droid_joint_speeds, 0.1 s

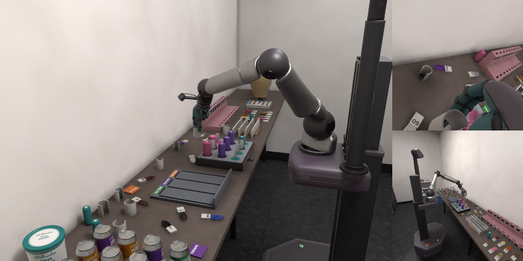R joints -49 45 -68 97 17 38 45, 579 -70 172, 1 0 -100, 51 -86 1, 40, tips 16 18 124, 24 73 125, 6 72 126, -10 42 56, -22 42 51. Torso joints 562. Base. Camera 104 1250 642, 33 -89 -33, -94 -34 -3

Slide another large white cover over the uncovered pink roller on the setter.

[-0.15, 0.13, -0.10, 0.13, 0.03, 0.09, 0.32, 0.74, 0.000, 0.000, 0.000, 0.000, 0.000, 0.000, 0.000, 0.000, 0.000, 0.000, 0.000, 0.000, 0.000, 0.000, 0.000, 0.000, 0.000, 0.000, 0.00]
